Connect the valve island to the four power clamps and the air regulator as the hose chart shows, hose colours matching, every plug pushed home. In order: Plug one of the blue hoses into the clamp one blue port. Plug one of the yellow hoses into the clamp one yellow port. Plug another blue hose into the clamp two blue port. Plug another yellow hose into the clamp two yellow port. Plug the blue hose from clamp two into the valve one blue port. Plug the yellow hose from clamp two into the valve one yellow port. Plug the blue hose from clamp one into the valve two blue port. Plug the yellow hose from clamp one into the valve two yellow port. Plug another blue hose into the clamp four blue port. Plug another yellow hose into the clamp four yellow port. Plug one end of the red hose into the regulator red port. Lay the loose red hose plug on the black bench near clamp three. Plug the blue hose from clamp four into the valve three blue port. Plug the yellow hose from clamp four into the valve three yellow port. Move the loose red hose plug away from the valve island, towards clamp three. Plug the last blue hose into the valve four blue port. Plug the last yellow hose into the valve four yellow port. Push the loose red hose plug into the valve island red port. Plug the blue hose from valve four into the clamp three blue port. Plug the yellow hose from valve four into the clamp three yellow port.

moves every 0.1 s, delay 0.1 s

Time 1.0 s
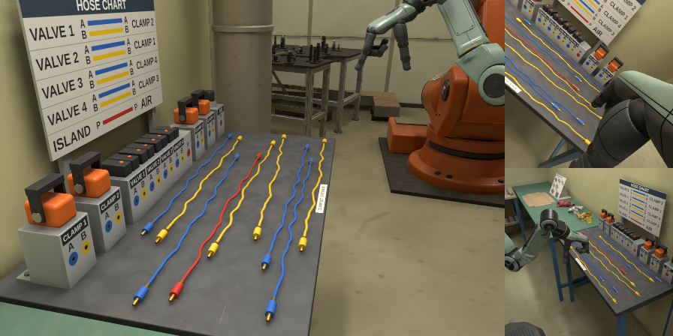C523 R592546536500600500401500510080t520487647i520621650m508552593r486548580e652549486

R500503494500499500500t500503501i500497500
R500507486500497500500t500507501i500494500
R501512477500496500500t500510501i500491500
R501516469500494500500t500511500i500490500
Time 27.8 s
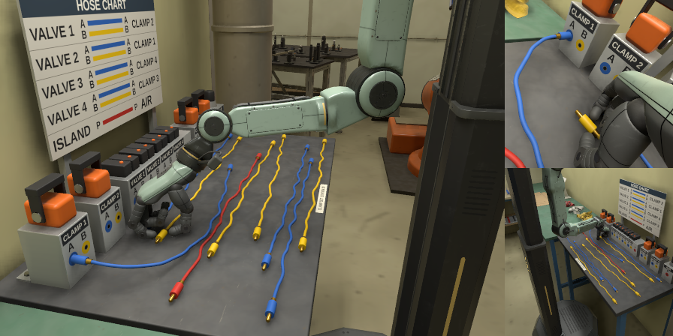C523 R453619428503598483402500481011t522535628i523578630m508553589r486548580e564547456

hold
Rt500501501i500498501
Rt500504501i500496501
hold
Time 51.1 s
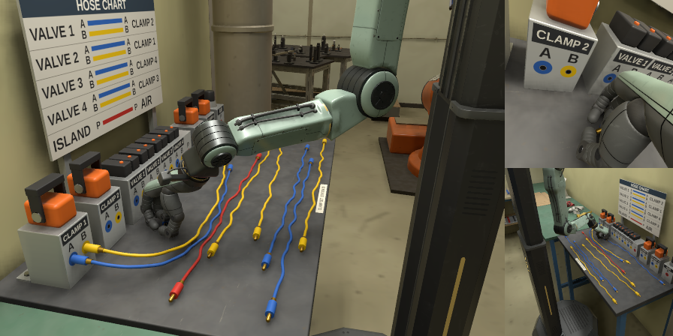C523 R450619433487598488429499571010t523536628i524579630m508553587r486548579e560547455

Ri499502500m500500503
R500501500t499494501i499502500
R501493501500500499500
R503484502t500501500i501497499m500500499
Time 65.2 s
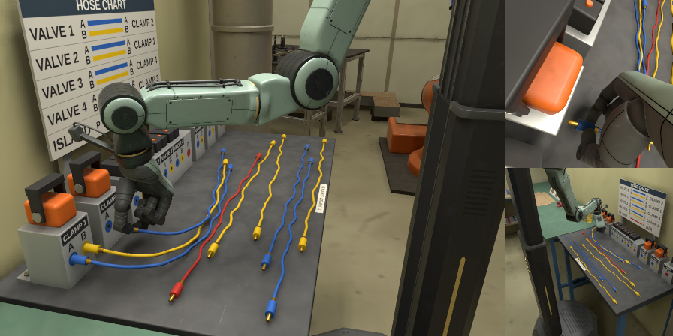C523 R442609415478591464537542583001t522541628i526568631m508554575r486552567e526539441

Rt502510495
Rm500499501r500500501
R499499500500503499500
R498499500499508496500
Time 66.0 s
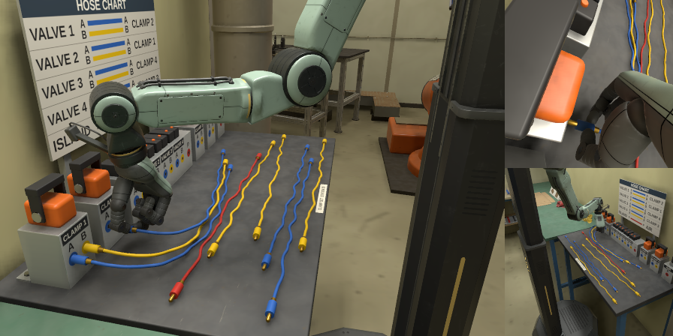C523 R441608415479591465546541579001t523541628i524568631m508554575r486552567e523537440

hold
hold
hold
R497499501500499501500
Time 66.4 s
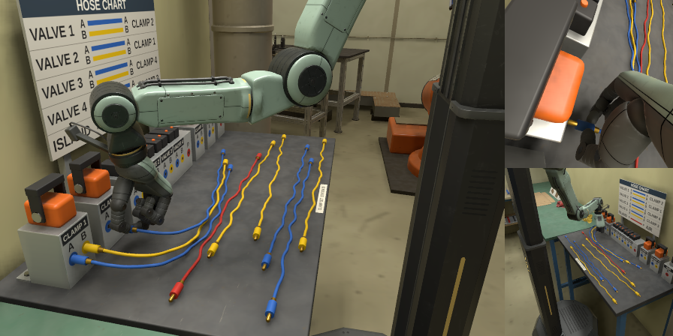C523 R441608415479591465546541579001t523541628i524568631m508554575r486552567e522537440

R495499502501498502500
R495499502
R495499501
R495500501
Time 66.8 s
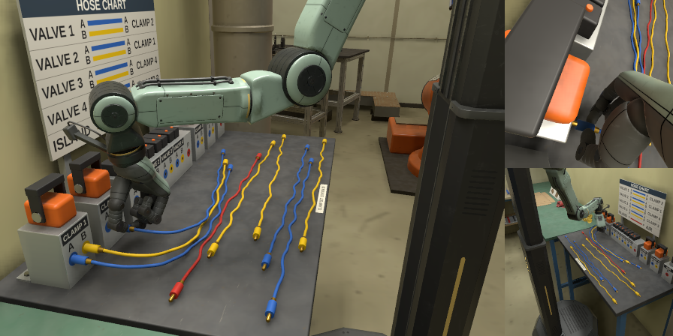C523 R439608416478591465544541580001t523541628i524568631m508554575r486552567e522537440

R495500501
R496500501
R497499501
hold
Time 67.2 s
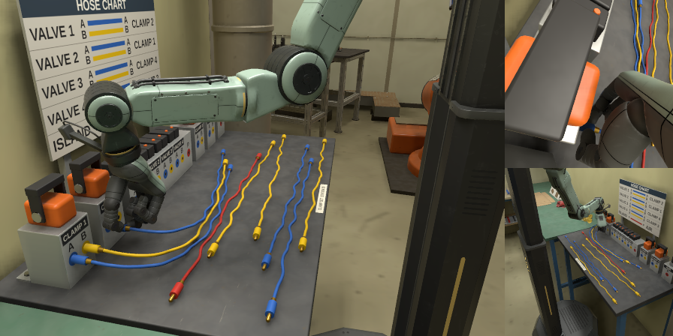C523 R437608416478591465544541580001t523541628i524568631m508554575r486552567e520536439

Rt502513494i503487493
Rt502516493i503485491
Rt502518491i503483489
R498500500t503520490i502481488
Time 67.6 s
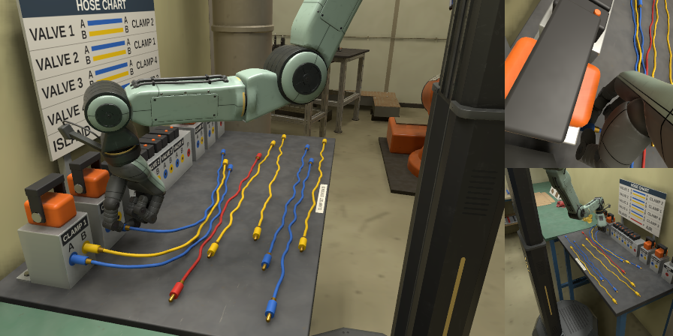C523 R437608416478591465544541580000t522542628i527568631m508554575r486552567e520536439

R496500500t504521488i502479486
R494499501499501500500t504522487i503478485
R492499502499502499500i505478486
R490499503
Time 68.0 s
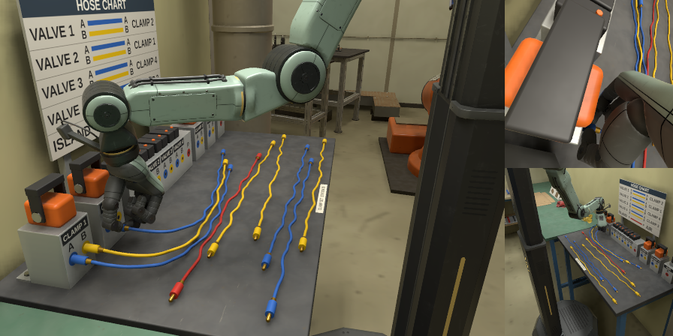C523 R436608416478591465545541579000t521542628i525568630m508554575r486552567e518535439

R490499502500502499500
R488499502
R486498503499502500500
R485498503
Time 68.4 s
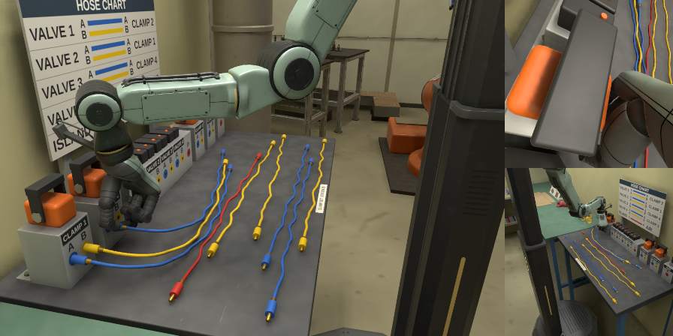C523 R434608417478591465548541578000t518543628i524568631m508554575r486552567e515533439

R485498502
hold
hold
R497499500
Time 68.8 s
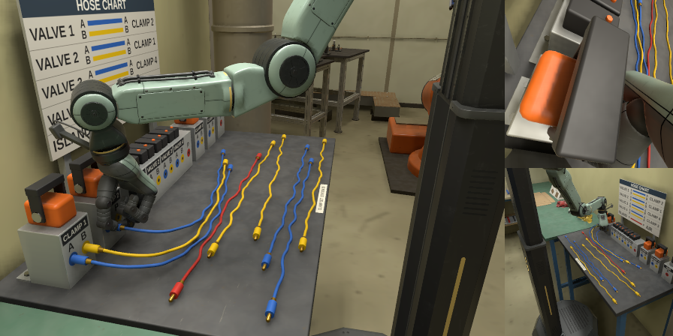C523 R433608417478591465548541577000t517543627i524568631m508554575r486552567e514533439

R504500499500500500500
R504500499
R503500500
R503500500
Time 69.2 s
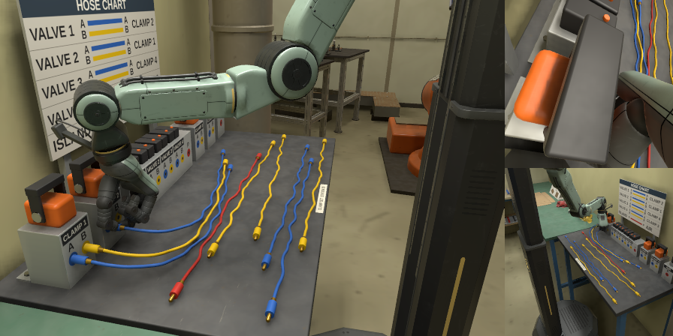C523 R434608417478591465548541577000t519542628i525567631m508554575r486552567e516534439

hold
hold
R500500500500500500500
hold
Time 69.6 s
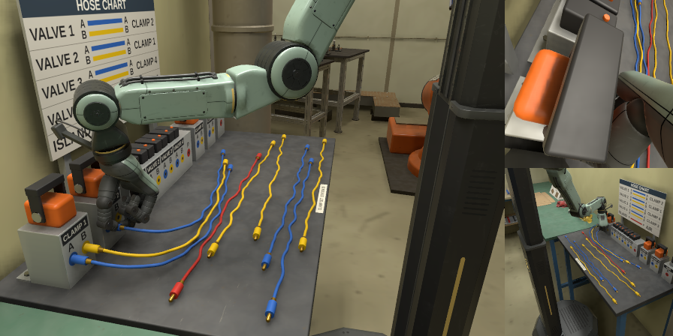C523 R434608417478591465548541577000t519542628i525567631m508554575r486552567e516534439

hold
hold
Rt506522487
R500500500
hold
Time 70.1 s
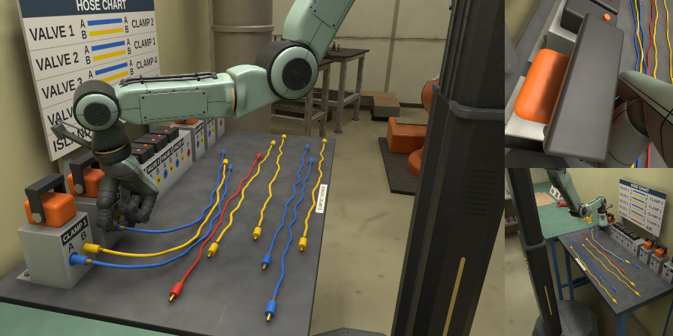C523 R434608417478591465548541577000t519542628i525567631m508554575r486552567e516534439

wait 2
Rt504515493i503485492
Rt501504498i501496498
Rt500499500i501500500
Ri500501500
Rt501499500
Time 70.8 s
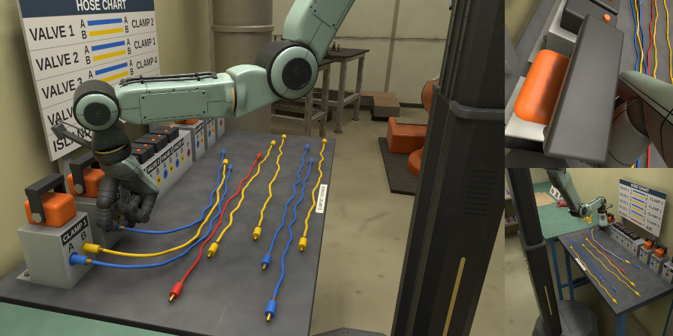C523 R434608417478591465548541577002t518540628i525569631m508554575r486552567e516534439

Ri499501500
Rt500496499i499503499
Rt502492501i499509499m500499505r500498504
Rt503492501i499510499m500498508r500499506
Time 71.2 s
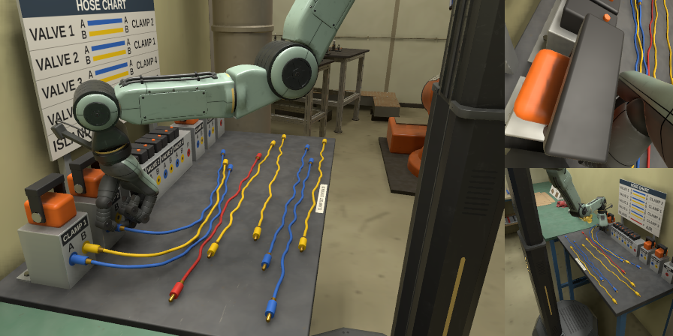C523 R434608417478591465548541577008t519536628i524573630m508554576r486552568e516534439

Rt503497501i499506500m500498509r500499506
Rt502501500i500501500m500500508r501499507
Rm500501506
Rm500501504r501498505
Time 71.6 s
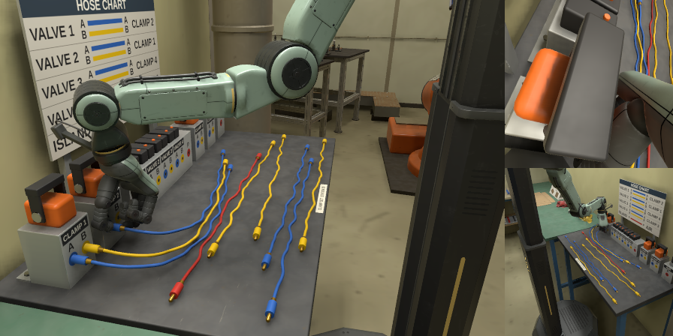C523 R434608417478591465548541577013t522534629i523578630m508552588r487550577e516533439

hold
Rr500499502
Rm500500501
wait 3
R507491502t500499500i500501500
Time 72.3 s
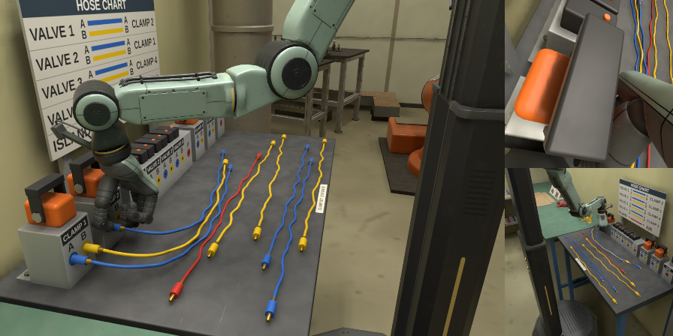C523 R434608417478591465548541577012t522534628i523578630m508553589r487548580e516533439

R514483504500499500500
R519484505502494500500
R521490504504487500500t500499500
R525494502506481499500
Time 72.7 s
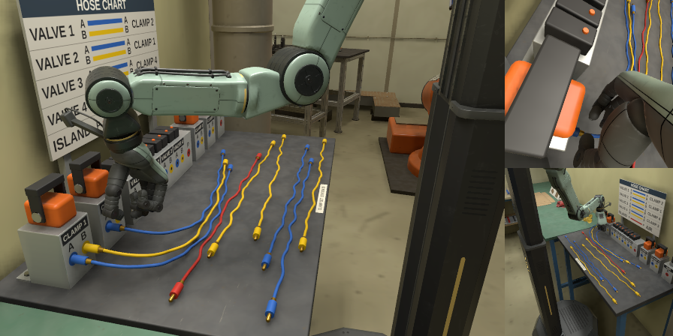C523 R441602418481592466540539583014t522533628i523579630m508553590r487548580e524538441

R529497501508477500500
R531498501509476501500
R532498502508475502500
R531499502508475503500
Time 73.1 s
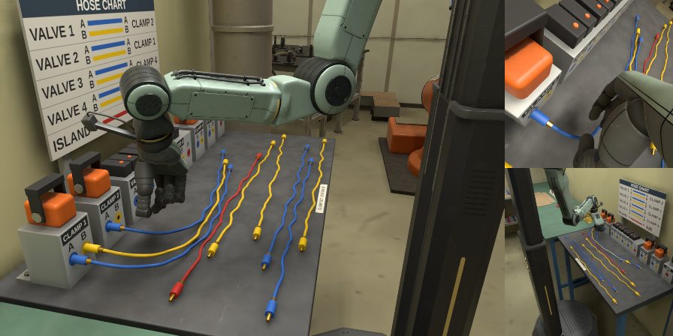C523 R457600419492596473502527596014t522533628i523579630m508553590r487548580e539543444

R530500502508476504500
R527501501507475504500
R526503501507475504500
R527506502506476505500
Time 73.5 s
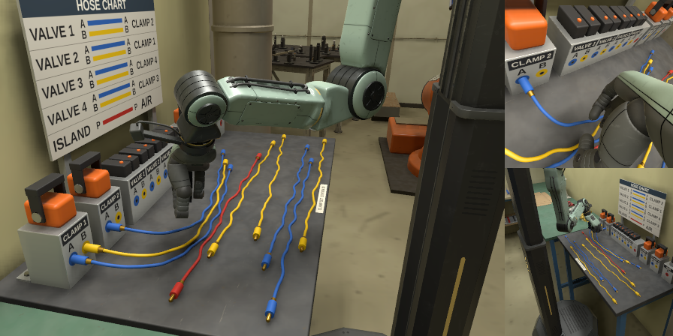C523 R467601420494598481468516594014t522533628i523579630m508553590r487548580e556546451

R528509502506476505500
R531512502505476506500
R532515502503477507500
R528515502502480506500
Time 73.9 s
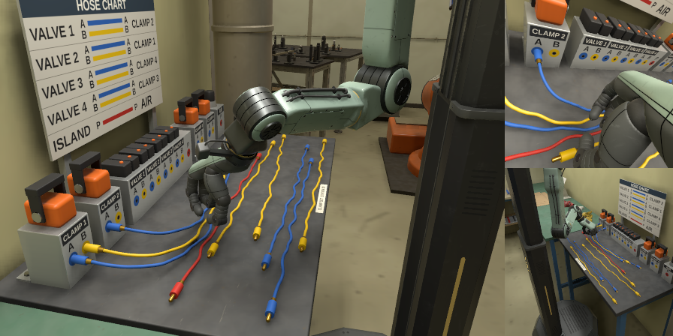C523 R482607421490599487433503574014t522533628i523579630m508553590r487548580e573546465

R522513502502485505500
R512508501501492503500
hold
hold
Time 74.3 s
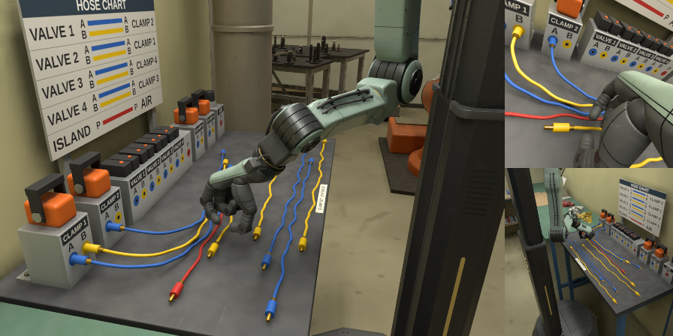C523 R486610422488598488425499566014t522533628i523579630m508553590r487548580e580544472

hold
R496505494
R492510488500502500500
R490513486500503499500
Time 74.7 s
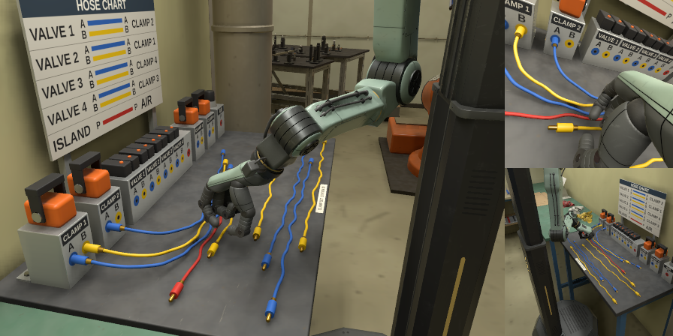C523 R484613418488598487426500568014t522533628i523579630m508553590r487548580e577545470

R490513487
R494513491500501500500
R498512496
R498511500
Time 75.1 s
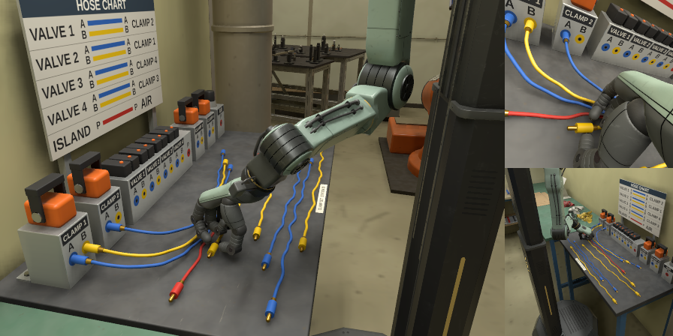C523 R482618415488599488427500569014t522533628i523579630m508553590r487548580e572546465

R498509502
R499505501
Ri499502502
Rt500503501i500499502
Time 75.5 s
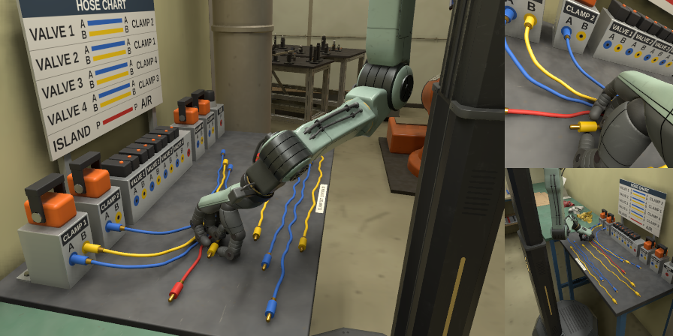C523 R481619415487598488427499569013t522533628i524578629m508553590r487548580e572546465

Rt500505501i500497502
hold
R500505500t500503500i500496501
Rt500502500i500501500
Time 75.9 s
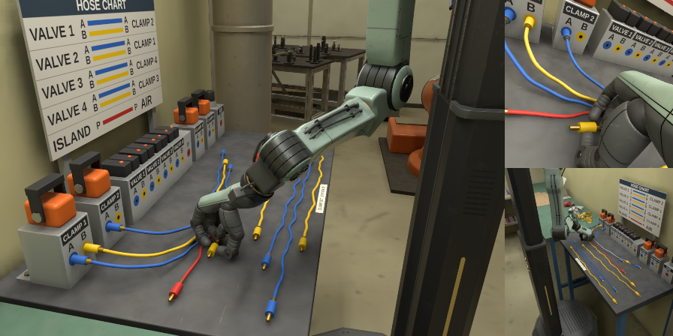C523 R481619415487598488428499569008t522538629i523576630m508553590r487548580e572546465

hold
Rt500502500
hold
Rt500502500i500501501
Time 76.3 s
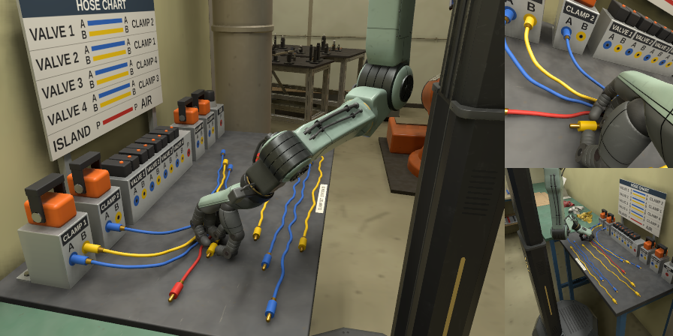C523 R481619415487598488427499569006t522540628i524577629m508553590r487548580e572546465

hold
Rt500502500
hold
hold
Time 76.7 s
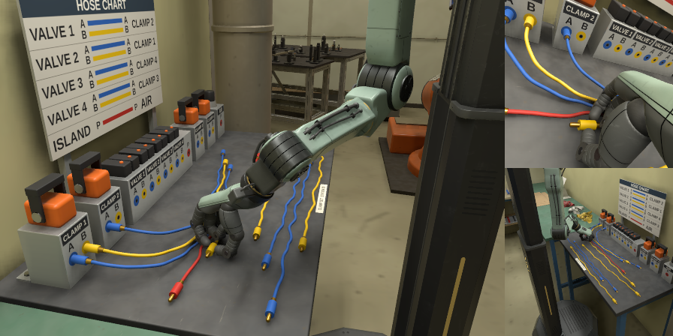C523 R481619415487598488428499569005t522541628i524577629m508553590r487548580e572546465

Rt500502500
hold
hold
Rt500501499i500497500m500500499
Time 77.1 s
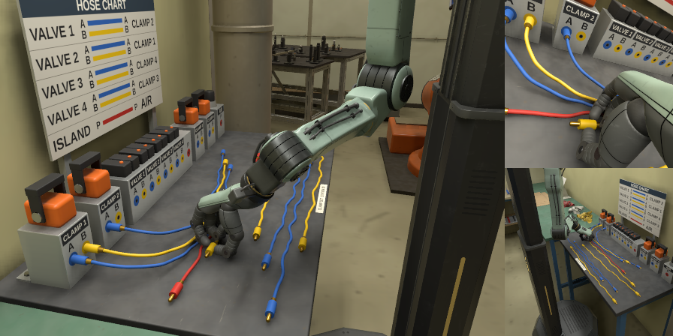C523 R481619415487598488427499569003t523543628i524577629m508553590r487548580e572546465

Rt501510494i502489496m500500497r500500497
Rt502518489i503481491m500499496r500500496
Rt503519489i504480490m500500496
Rm500500496r500500496
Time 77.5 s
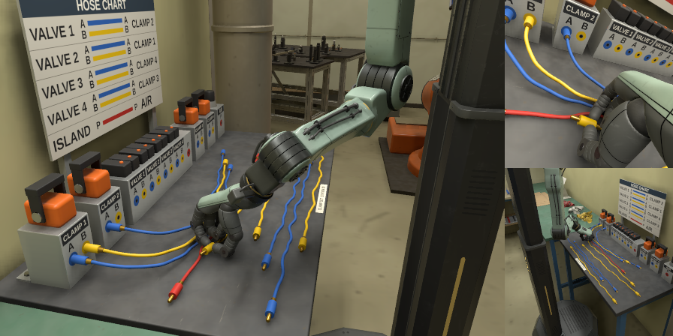C523 R481620416487598488427499569000t523547626i524574628m508552586r487548576e572546465

Rt502517491m500500496
Ri502481491m500500496r500500497
Rt501518490m500500496r500501497
Rm500500496r500501497
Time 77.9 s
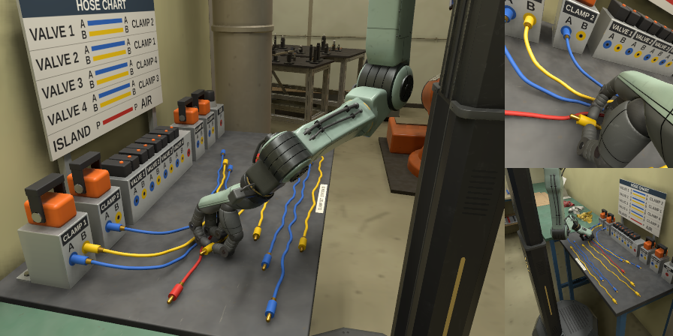C523 R481619415487598488427499569000t523547626i525573628m508553580r487549572e572546465

hold
Rt502519489i503480490m500501497r500501497
hold
hold
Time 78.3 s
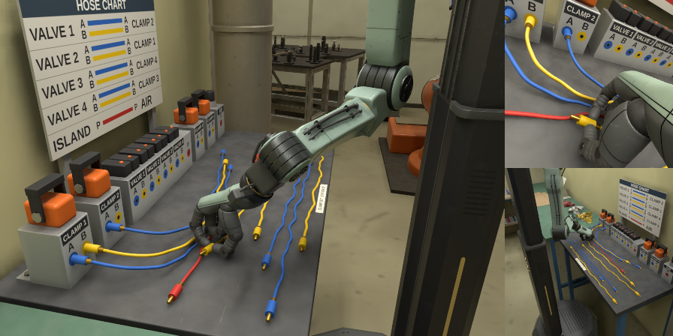C523 R481619415487598488427499569000t523547627i528573629m508553577r487550569e572546465

R499493500499501499500m500501499r499502499
R497482500499502498500
R489474502498509496500
R483470504497516494500
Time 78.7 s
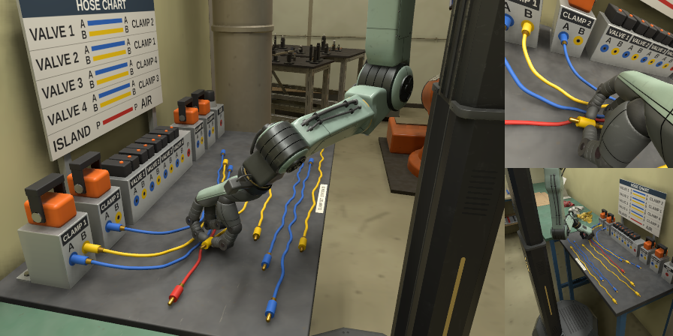C523 R478611416490599486435504576000t522547627i529573629m508554576r486552568e571546463

R479472504496518494500
R478478503496519494500
R480485503495521494500
R484491503494522494500
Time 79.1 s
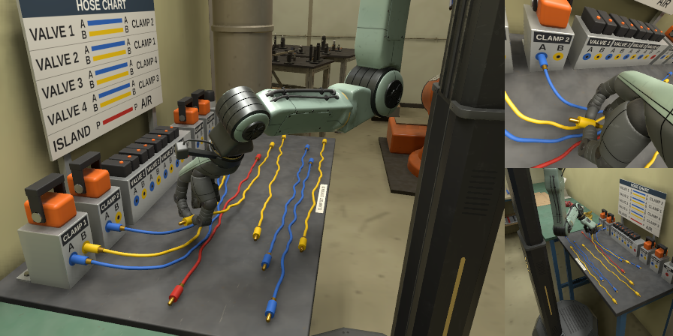C523 R470603417493598481458514589000t522547627i529573629m508554576r486552568e560547454

R485495503493523494500
R484498504493524494500
R482501504493524494500
R480503504492524495500
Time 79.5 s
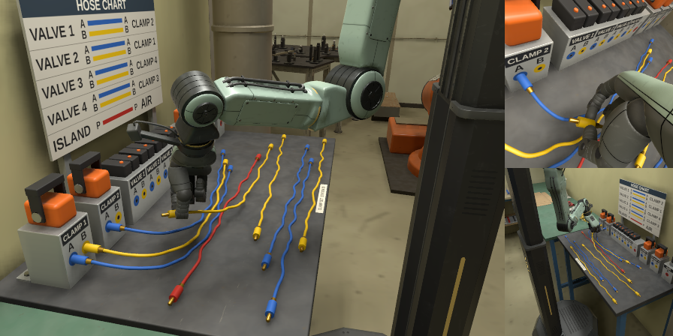C523 R463602418494596472494527596000t522547627i529573629m508554576r486552568e548545447

R478505504491524497500
R478507505491524498500
R481508505493520499500
R483507504494515499500
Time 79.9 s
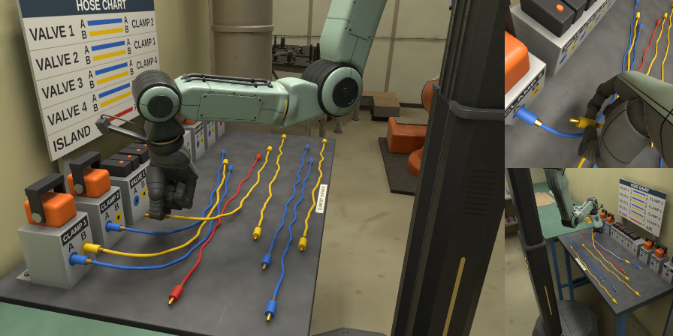C523 R452605420485592463530540586000t522547627i529573629m508554576r486552568e537543445

R483506504497508499500
R483505504499502500500
R484505504
R486504503
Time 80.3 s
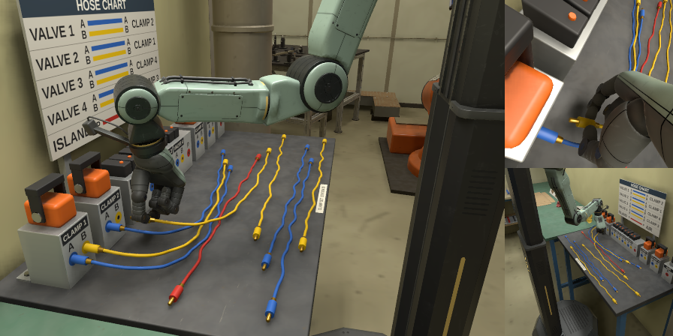C523 R446608422484591461534542584000t522547627i529573629m508554576r486552568e530541444

R492502502
hold
hold
hold
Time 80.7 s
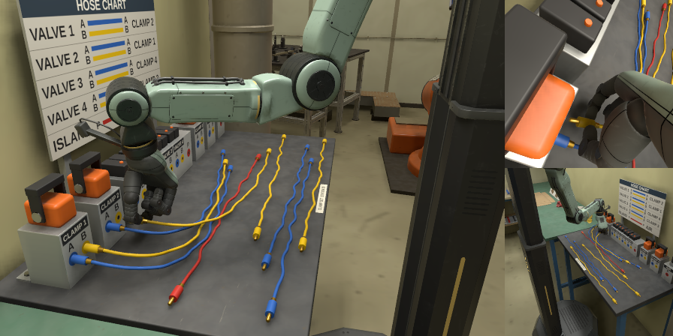C523 R444608422483591462534542584000t522547627i529573629m508554576r486552568e528540444

R500500500500504498500
R499500500499508496500
R498500500499509495500
R498500500499509495500
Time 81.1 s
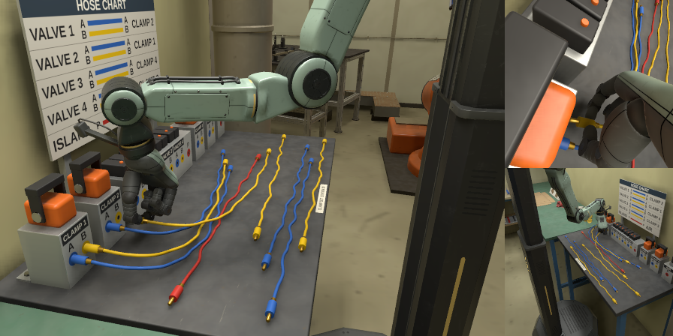C523 R443608422484591462546540579000t522547627i529573629m508554576r486552568e524538443

R498499500499509495500
R499499500499508495500
hold
R499500500500501499500
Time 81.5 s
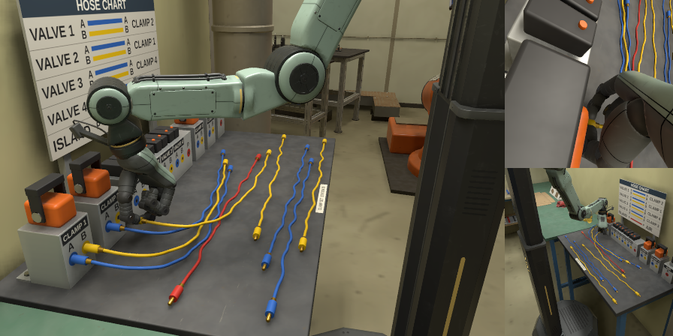C523 R443608422486592463555538574000t522547627i529573629m508554576r486552568e520536443

R499499500500500499500
R500499500
hold
hold
R506500499
